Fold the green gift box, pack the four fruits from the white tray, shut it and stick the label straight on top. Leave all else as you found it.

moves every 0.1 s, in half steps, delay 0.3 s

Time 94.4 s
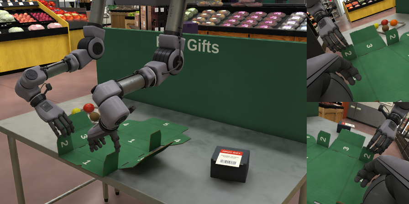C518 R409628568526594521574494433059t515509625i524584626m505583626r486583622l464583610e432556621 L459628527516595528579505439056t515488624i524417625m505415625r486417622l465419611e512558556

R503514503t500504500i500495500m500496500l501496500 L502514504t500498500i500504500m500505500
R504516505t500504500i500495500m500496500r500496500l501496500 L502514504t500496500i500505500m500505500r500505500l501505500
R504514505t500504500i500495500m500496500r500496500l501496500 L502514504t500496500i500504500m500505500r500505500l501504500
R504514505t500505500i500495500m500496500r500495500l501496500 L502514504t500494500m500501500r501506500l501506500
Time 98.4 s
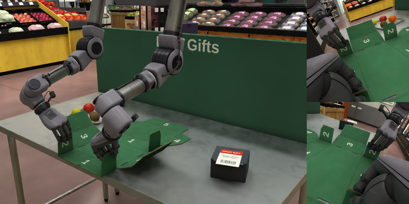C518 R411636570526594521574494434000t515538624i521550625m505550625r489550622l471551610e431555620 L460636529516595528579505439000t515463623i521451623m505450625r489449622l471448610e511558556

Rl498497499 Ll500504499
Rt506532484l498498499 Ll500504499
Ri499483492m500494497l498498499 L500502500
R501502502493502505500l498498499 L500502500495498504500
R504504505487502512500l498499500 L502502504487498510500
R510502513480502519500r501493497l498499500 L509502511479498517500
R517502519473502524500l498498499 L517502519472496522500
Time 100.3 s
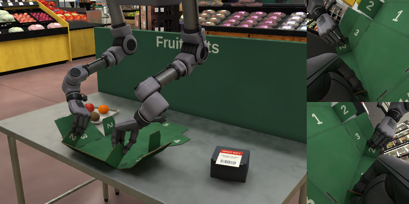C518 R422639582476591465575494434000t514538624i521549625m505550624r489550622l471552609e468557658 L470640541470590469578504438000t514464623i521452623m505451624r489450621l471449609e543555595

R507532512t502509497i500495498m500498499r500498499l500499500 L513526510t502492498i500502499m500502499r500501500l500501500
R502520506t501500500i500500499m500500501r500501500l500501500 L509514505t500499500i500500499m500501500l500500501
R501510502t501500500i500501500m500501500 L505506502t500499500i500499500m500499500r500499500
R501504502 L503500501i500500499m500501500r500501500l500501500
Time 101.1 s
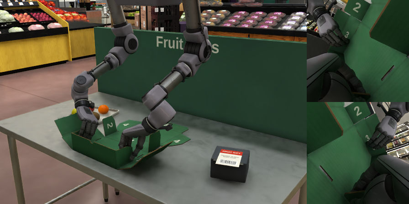C518 R426647587476590465574494433001t513535624i521551625m505552624r489552622l471553609e467557660 L474647546470590469578505438001t512467625i521451623m505450625r489449621l471448610e544555595

R484466483t501496501i501509500m500506501r499508499l499506500 L484466483t501504500i501493501m500492501r499491500l499495500
R487462484m500504501l499505500 L487464484499500503500t501502501i501494502m500494501l498493500
R506472508497500503500t500495501i501508500m500507501r499507500l499507500 L507472506497500503500t501505501i501491501m500492500r499493501l498492500
R529484538493500505500t500492500i501509500m500509501r499508500l498508500 L533484534493500505500t501507501i501489501m500491500r499492501
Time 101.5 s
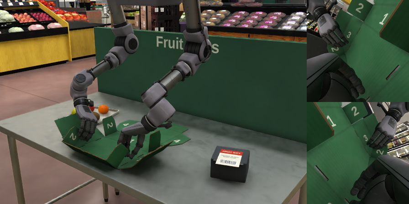C518 R424643585476591465574494433009t514532623i521556625m505557624r488557622l470558609e468557659 L473643544471591470579505438007t514468623i521446624m505444625r488444621l470444609e544555596

R548492565490502508500t501491500i501509500m500510500r499509500l498509500 L555492560490498508500t500509500i501489500m500490500r499491500l498490500
R555496577489502509500t501494500 L564496571489498509500t500505500
R559498582489500509500t500499500m500503500 L569498573489500509500
R557498580489500511500t500501500 L568498571489500509500
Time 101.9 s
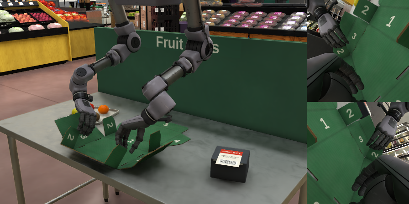C518 R427638589473589462574494433026t514525624i522567625m505566625r487567621l468567609e474553667 L476638547468589466579505438025t515474624i522434625m505434625r487433622l468435610e550551603

R554498573491500510500 L563498565490498508500
R548500565492500508500 L556498557492500506500
R527498539 L532500536495500504500
R508500514
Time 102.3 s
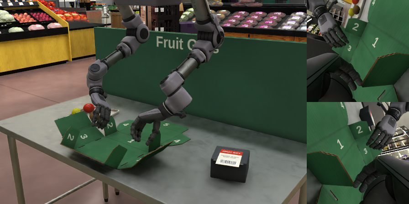C518 R439637606467583456574494433034t515522624i523571625m505571625r487572621l467572609e483543683 L491637563463583459579505439034t515478624i523429625m505429625r487429621l467428610e563540613

L498500496
hold
R500500500500500500500t500502500i500499500m500498500r500499500l500498500 Lt500498500m500501500r500501500l500501500
R499500498t500504500m500499500r500498500 L499500498t500497500r500502500l500502500
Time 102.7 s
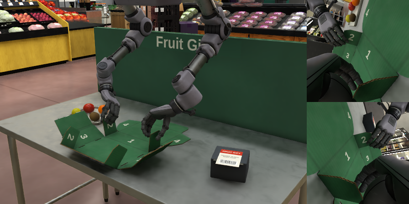C518 R444637613464581453574495433033t515522624i523571625m505571625r487572621l467572609e484540687 L497637569461581456579505439034t515478624i523429625m505429625r487429621l467428610e567536615

R499500498500502500500t501510498i500495499m500498499r500496500l501497500 L496500495498502501500t501490498i500504499m500502499r500503500l501504500
R501500497t500502500i500498500m500498500r500498500 Lt500498500i500502500m500502500r500502500l500502500
R501500497t500504499i500498500r500498500 L498502496t500498500i500500501m500501500l500502500
Rt501512497i500494499m500496499 Lt501488497i500505499m500504499
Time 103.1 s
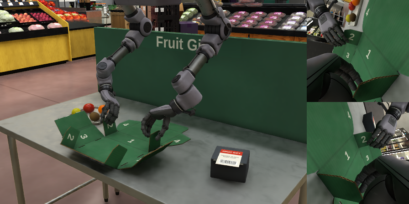C518 R444637612464581453574495433029t515525624i523570625m505570625r487570621l467570609e484540687 L497637568461581456579505439031t515476624i523429625m505430625r487430621l467429610e567537614

Rt500498500i500501500m500501500 L499500498t500501500i500501500m500502500
Rt500503500i500498500m500498500r500496500l501496500 Lt500498500i500502500m500501500r500503500l501502500
Rt499494502i500502501m500500501r500499500l500498500 Lt501491498i500506499m500502500r500505500l501504500
Rt499500502i500497501m500496501r500497500l501496500 Lt500501501i500501500m500501500r500501500
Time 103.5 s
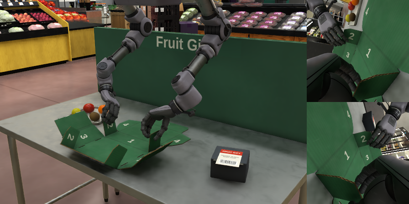C518 R444637612464581454574495433015t516535622i522565624m505566624r487568621l467569609e484540687 L496637568460580456578505438018t516466622i522434624m505433624r487432621l467432610e567537614

Rt499501501i500496500m500496500r500496500l501495500 Lt499501502i500502501m500503501r500503500l501506499
Rt500504500i499495500m500495500l501495500 Lt499503502i500501501m500503501r500504500l501507500
Rt500505500i499494500m500495500r500496500l501495500 Lt500498501i500503501m500504501l501506500
Rt500504500m500495500r500496500l501495500 Lt500496500i500505500m500505500r500504500l501505500
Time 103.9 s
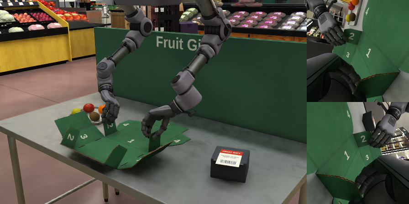C518 R444637612464581454574495433019t515531624i522565626m505565626r488565621l468565609e484540687 L496637568460580456578505438015t516465623i522436624m505434624r488435621l468436610e567537614

Rt500504500i499494500m500495500r500496500l501495500 Lt500495500i499505500m500506500r500504500l501506500
Rt500505500i499494500m500495500r500496500l501494500 Lt500495500i499506500m500506500r500504500l501505500
Rt500505500i499494500m500495500r500496500l501495500 Lt500495500i499506500m500506500r500504500
Rt500505500i500495500m500494500r500495500 Lt500495500i499506500m500506500r500504500
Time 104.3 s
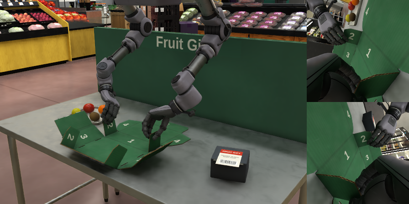C518 R444637612464581454574495433007t515536624i521558626m505558625r488559621l470558610e484540687 L496637568460580456578505438009t515464625i522440626m505440626r488440621l470443609e567537614

Rt501510496i499493497m500498498r501494500l501496500 Lt500494498i500504499m500502499r500505500l500502500
Rt503522490i499488494m500496497r501494500 Lt502481492i499509496m500504497r501506500
Rt505533482i499482491m500493495 Lt504469484i499515492m500507495
Rt505531484 Lt505469483i499517491m500509495
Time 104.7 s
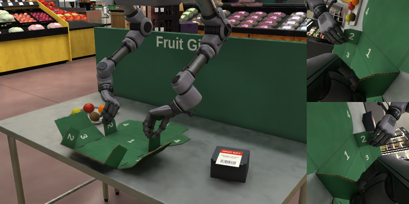C518 R444636612464581454574495433000t515538625i521553626m505553626r489554622l471552610e484540687 L496637568460581456578505438000t515461625i521446626m505446626r489445621l471447610e567537614

Ri498480491m500490495r500498500 Lt505470484i498519491m500511495r500502500l500501500
Rt505529485 Lt505471485
hold
hold
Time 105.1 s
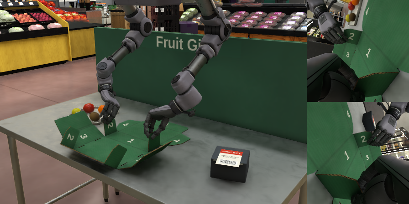C518 R444637612464581454574494433000t514542623i521554626m505555625r489548622l471550610e484540687 L496637568460580456578505438000t515457623i521445625m505444626r489451621l471449610e567537614

R497502499505500496500 L499502498507502495500
R496504495511500489500 L496504495513502488500
R491502489518498482500 L489502489521500483500
R485504485525498477500 L485502485526500479500
R480506478529498475500 L482504477529502477500
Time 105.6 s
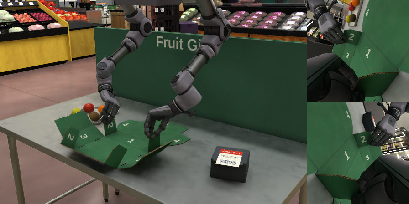C518 R444637612467584456574494433000t514542623i521554626m505555625r489547622l471550610e484541685 L496637568463584460578505437000t515457623i521445625m505445625r489451621l471450610e565538614

R480508478529498475500 L482508477531502474500
R482510477529498477500 L484510476529502475500
R483512479528498478500 L483512479526500479500
R483514479522500480500 L485514478522500480500
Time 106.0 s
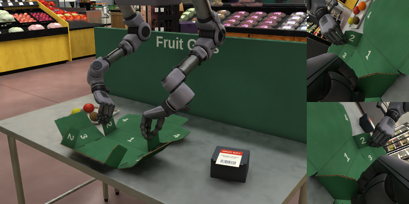C518 R441636609484595473574493433000t514542623i521554626m505554625r489547622l471550610e481547677 L493637565477595479578506437000t514457623i521446625m505445625r489451621l471450610e559544610

R482514482518500486500 L483514479517502484500
R482516482513498490500 L483516481513502488500
R483518479510498492500t504523490i499485494m500493497 L485518478508500492500
R479520476513498488500t501508497i500495498m500497499 L482522477505500496500
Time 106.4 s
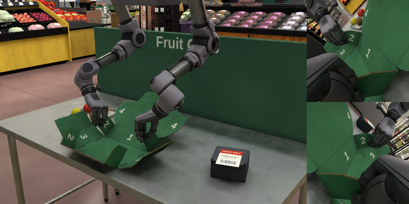C518 R438637605497599488573494432000t514542623i521554626m505554625r489547622l471550610e474553668 L490637560489599495578505438000t514457623i521445625m505445625r489451622l471450610e551551602

R479520476519498483500t500499500i500501500m500500499 L483526479
R492512492523498482500m500500499r500501500l500501500 L482530477501502497500
R509506511524498479500m500501499r500502500l500502500 L483534479501502497500
R504512505525498477500t500500499i500500499 L485540480501500497500
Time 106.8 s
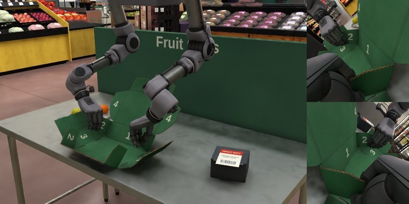C518 R434640600507600499574494433000t514541624i521555626m505555626r489548622l471550610e465557659 L486640556493600500578505438000t515457623i521445625m505445626r489450622l471450610e546555596

R488516486524498479500t500498500i500502500m500503500r500504500l499504500 L487540484503500497500
R488512486516500487500t500493500i501508499m500506500r499509500l498508500 L492526490
R498506496t500491500m500506500r499511500l497513501
Rt501494500i500505499l498508500 L502506499498500501500
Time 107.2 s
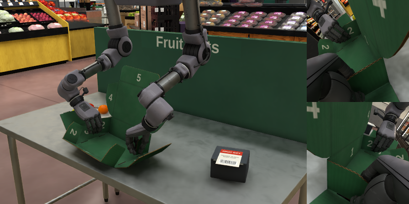C518 R434643601523596517574494433003t514539624i521557626m505557625r489550622l471552610e457560650 L483647552496600504578505438000t515457623i521446625m505445626r489451622l471450610e541558588

Ri500501500r499506500l499505499
hold
Rl500501500
R501500502i500499500 Lt504473486i499517493m500511494
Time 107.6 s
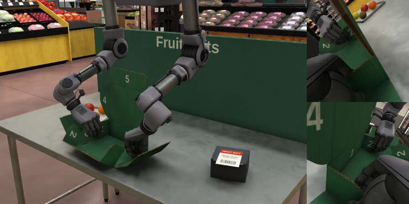C518 R434644600525595519573495432017t515531624i522564625m505563625r488561622l469563609e455560648 L483648552496600504578505438000t515457623i521446625m505445626r489451622l471450610e540558588

R509498511500504500500 Lt503477489i499514494m500510494
R515494522500510500500 Lt502480491i499513495m500509495
R519494525500512500500 Lt502483492i499512495m500508495
R518494523500512500500 Lt502484493i499511496
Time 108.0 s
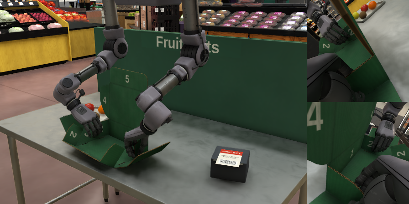C518 R435643601525595519573495431017t515531624i522563625m505563625r488563621l468564609e456560650 L483648552496600504578505438000t515457623i521445625m505445626r489451622l471450610e540558588

R512496514500508500500 Lt502485494i499510496m500507496
Lt502486495i499509497
hold
Ri500499500m500499500r500499500l500498500 Lt502487495
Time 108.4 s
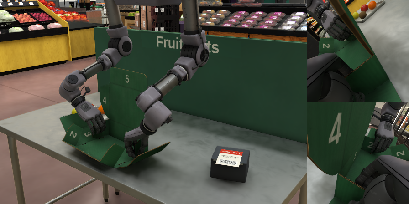C518 R439642606527595517567495426017t515531624i522563625m505563625r488563621l468564609e461559657 L483648552496600504578505438000t514458623i521445625m505445626r489451622l471450610e540558588

Rt500503500i500496500m500496500r500495500l501495500
Ri500496500l501495500 Li499509497r500499500
Ri500495500m500496500r500495500l501494500
Rt500503500i500495500m500496500r500495500l501494500 Lt501488496
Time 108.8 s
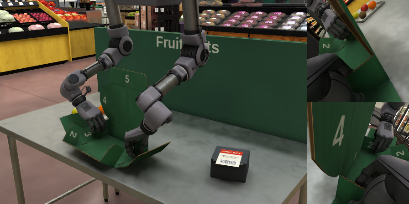C518 R439642606527595517567495426015t515532624i522561625m505561625r488561622l469562609e461559657 L483648552496600504578505438000t515458624i521445626m505445626r489451622l471450610e540558588

Ri500495500m500496500r500495500l501494500
Rt500503501i500495500m500496500r500495500
Rt500503501i500495500m500496501r500496500
Rt500504500i500500499m500496500
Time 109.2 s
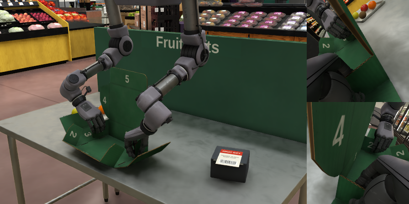C518 R439642606527595517567495426005t515535624i521555625m505556625r489555622l470554610e461559657 L483648552496600504578505438000t515458624i521445626m505445626r489451621l471450610e540558588

Rt500504500i500500499
Rt500506498i500495498m500499499r500496500l501496500
Rt501511496i499491497m500498498
Rt502514495i499489497m500497498 Lt501491497i499506498m500505498
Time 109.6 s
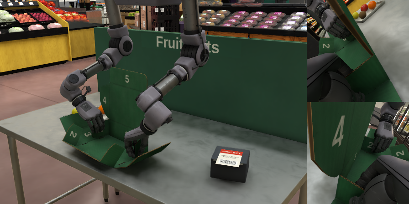C518 R439642606527595517567495426001t515538625i521554625m505552626r489551622l471552610e461559657 L483648552496600504578505438000t515458624i521445626m505445626r489451621l471450610e540558588

R497502499t502514495r500497499 L498504501498504501500t500497499i500502499m500502499
R497506499r500497498 L496504502496510502500t500501500i500499500m500500499
R497508499t501514495r500497498 L494502502495512504500m500499500r500499500l500499500
R497508499 L494498502495510504500i500501500m500501500
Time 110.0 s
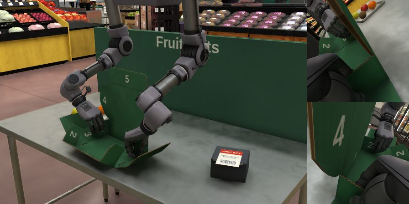C518 R439642606527595517567495426000t515539624i521553626m505552625r489549622l472549610e461559657 L483648552496600503578505437000t515458624i521445626m505444626r489451621l471450610e540558588

R497508499 L500490504495508504500i500501500m500500499
R497508499 L506478508492504508500t500501500i500499500m500499500r500498500l500498500
L510470509489502511500t500505500i501495500m500495500r500495500l499495500
R499508498 L505468507489500511500t500502500i500498499m500499500l499497500
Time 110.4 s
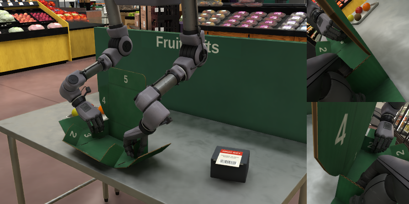C518 R438643606527595517567495426000t516539624i521552626m505551625r489548622l472548610e460559656 L482647553494600500572505431001t515460624i521444626m505444626r489450621l471449610e539558589

L482474488489500511500t500504500i500497500m500497500r499493500l499495500
L459480469491500510500t500506500i500496500m500495500r499490500l499494500
L446484457490500508500t500509500i501492500m500491500r499489500l498489500
L442486453490498508500t500511500i501491499m500490499r499490500l497486500
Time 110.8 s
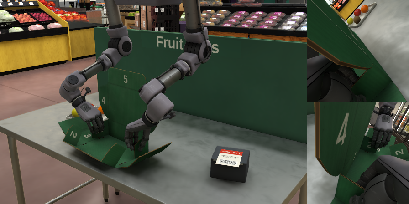C518 R438643605527595517567494426000t516539624i521552626m505551625r489549622l472548610e460559656 L481641553486599492572505430007t515464624i522440626m505441626r488444621l470445610e543556594

L443488456492498508500t500509500i501492499r499492500
L449488460494500507500m500496500l499494500
L469492476495500504500i500498500
hold
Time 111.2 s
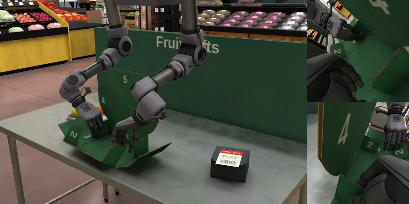C518 R438643605527595517567494426000t516539624i521552626m505551625r489549622l472548610e460559656 L469638543480597486572505431029t515475624i522431625m505430625r487431621l467430610e536558590

hold
hold
Rt500514495m500499500 Lt501498500m500502500r500501500l500501500
L502500499t501497500i500504500m500504500r500503500l501503500
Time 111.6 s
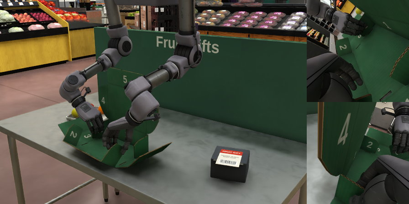C518 R438643605527595517567494426000t516539624i521552626m505551625r489549622l472548610e460559656 L465637540478596484572505431033t514477624i523429625m505429625r487429621l467428610e533559588

Lt500497500r500503500
L502498499502498499500t500499500i500499500m500501500
Lt500495499i500501500m500501499r500505500l501505500
Lt500500501i500500501m500502500r500501500l500502500
Lt500497500i500504500m500505500r500503500l501504500
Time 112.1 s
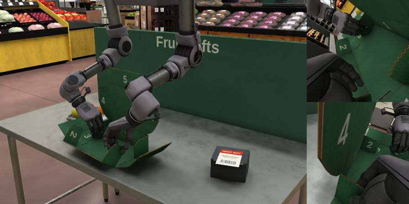C518 R438643605527595517567494426000t516539624i521552626m505552625r489549622l472548610e460559656 L466637540478596484572505431027t515474624i522431625m505432625r487432621l467431610e534559588

Lt500497500i500505500r500504500l501506500
Lt500495500i499506500m500505500
Lt500496500i500505500m500505500r500505500l501506500
Lt500496500i500505500m500505500r500505500l501507500
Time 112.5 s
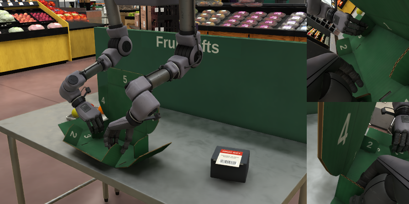C518 R438643605527595517567494426000t516539624i521552626m505552625r489549622l472548610e460559656 L466636540479596485572505431021t515472624i522434625m505436625r488436621l468436610e534559588

Lt500496500i499505500m500505500r500505500l501507500
Lt500496500i500505500m500505500r500505500l501506499
Lt500495500i499506500m500505500r500505500
Lt500495500i499506500m500505500r500505500
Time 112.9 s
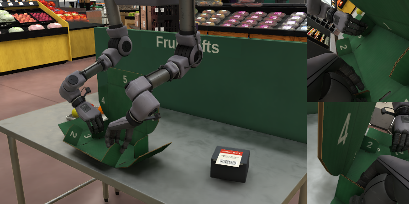C518 R438643605527595517567494426000t516539624i521552626m505552625r489549622l472548610e460559656 L466636540479596485572505431010t515467624i522441626m505443625r488442621l470445610e534559588

Lt500499500m500502500r500505500l500499500
Lt500494498i500502498m500500499r500504500l500501500
Lt501489496i500503498m500501499r500502499l500501500
L499502498498500501500t501485494i500504497m500502498r500503499
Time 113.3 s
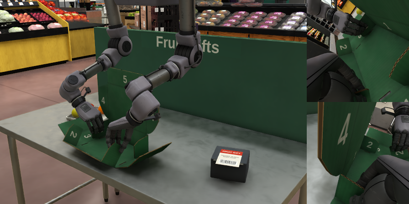C518 R438643605527595517567494426000t516539624i521552626m505552625r489549622l472548610e460559656 L466636540479596485572505431001t515464625i521447626m505448626r489447622l471447609e534559588

L499506498493500505500t502487495r500504498l500502499
R498506501500500500500 L501512502489500511500t502487495i500505498m500504498
R497506499501500497500t499513495i499490496 L515522515485498515500t502488496m500504499
R497508499505498496500 L528532527483498518500
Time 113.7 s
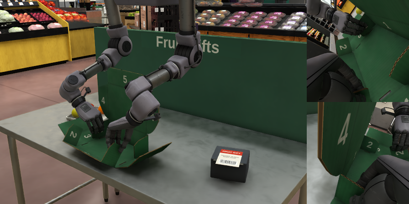C518 R438643605527595517567494426000t516539624i521552626m505552625r489549622l472548610e460559656 L466637540477596482572504431000t515462624i521448624m505447624r489447622l471446610e534558588

R497508499508498492500 L532542530489498511500t502487496m500503499r500502499l500501500
R497508497509498490500 L526544522l500499500
R495508498513498488500 L517542515
R495508498515498485500 L512538508
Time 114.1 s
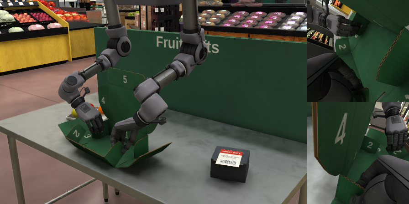C518 R438643605530593520567494426000t515539624i521552626m505552625r489548621l472548610e458559654 L470641544468591473572505431000t514462624i521449624m505448624r489448622l471447609e541556594

R495510498517500482500 L505524502
R497510497518500480500 L502512499
R497510497518498482500
R497508499515498485500
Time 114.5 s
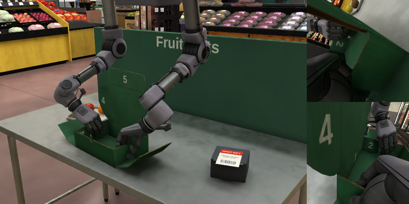C518 R438643605540587530567494426000t516539624i521553626m505552625r489548621l472548610e451560648 L473647547467590472572505431000t514462624i521448624m505448624r489447622l470446609e542556593

R498508501509500490500
hold
hold
L500500500500500500500
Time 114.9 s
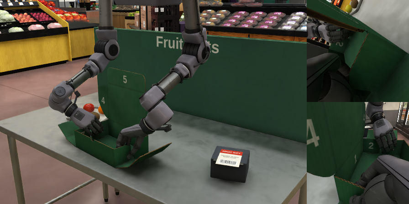C518 R438643605549578538568494427000t516539624i521553626m505552625r489548621l472548610e445561642 L473648547467590472572505431000t514462624i521448624m505448624r489447622l470446609e542556593

R500506500
hold
hold
L500500500500500500500
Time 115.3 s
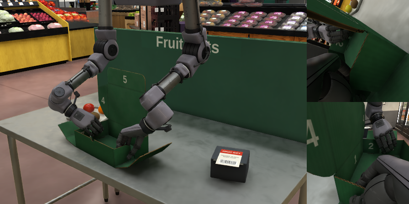C518 R438643605549579538567494426000t516539624i521553626m505552625r489548621l472548610e445561642 L473647547467590472572505431000t514461624i521448624m505448625r489447622l470446609e542556593

hold
Lt503487496i499507498r500502499
hold
L500500500500500500500
Rt497513495m500500501r500498499
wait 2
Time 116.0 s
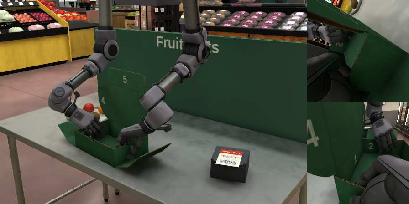C518 R438643605549579538567494426000t515539624i521553626m505552626r489549621l472548610e445561642 L472647547467590472572505430000t515461624i521448625m505448625r489447622l470446609e542556594

Rm500499499r500499499
Lt502493497i500504498m500502499r500501500
Lt500499500i500501500m500501500r500501500
Lt500501500i500499500m500499500r500499500l500499500
hold
Lt500500499i500499500m500498500r500498500l500498500
Lt500501500i500498500r500498500l500498500
Lt500504500i500496500m500495500r500495500l499495500
Rt498512496i499488495r500499500 Lt501508500i501490500m500491500r499491500l499493500
Lt501510500i501488500m500489500r499489500l498493500
Lt500509500i501489500m500490500r499490500l498492500
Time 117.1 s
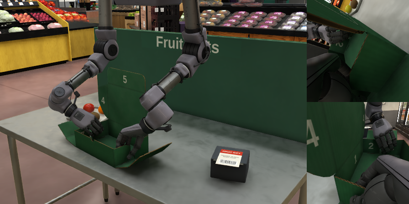C518 R438643605549579538567494426000t515539624i521553626m505552625r489549621l472548610e445561642 L473647547467590472572505430003t514464624i521446625m505445625r489445622l470444609e542556594

Lt500504500l498493500
hold
hold
hold
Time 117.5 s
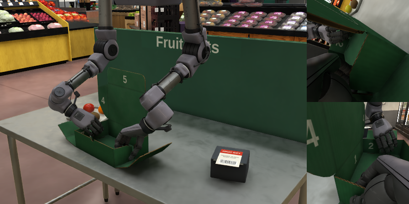C518 R438643605549579538567494426000t515539624i521553626m505552625r489549621l472548610e445561642 L473647547467590472572505430027t515475624i522433625m505433625r487432622l468434609e542556594

L499486498506498498500
L500460494514498492500
L501434491523498488500
L504414490529498486500
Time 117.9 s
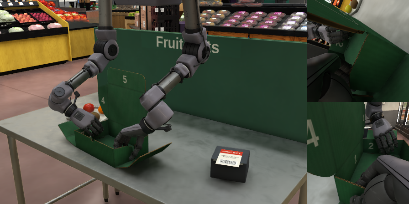C518 R438643605549579538567494426000t515539624i521553626m505552625r489549621l472548610e445561642 L473646547467591473572505431028t515475624i522431625m505431625r487431622l467431609e542556594

L522414485529498486500
L551434472529498486500
L577452462528498489500t500501500l500499500
L589464453525498492500
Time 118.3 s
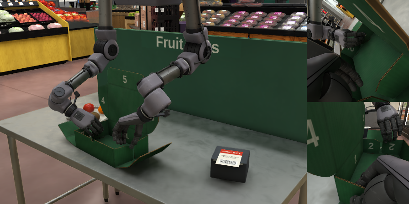C518 R438643605549579538567494426000t515539624i521553626m505552625r489549621l472548610e445561642 L475630546477597490574511434028t515475624i522431625m505431625r487431622l467431609e545556592

L595476446523496497500t500502500i500498500m500498500r500498500l500498500
L591490437519492505500
L586502430515490511500t500503500i500497500m500497500r500497500l499498500
L582508427511488515500
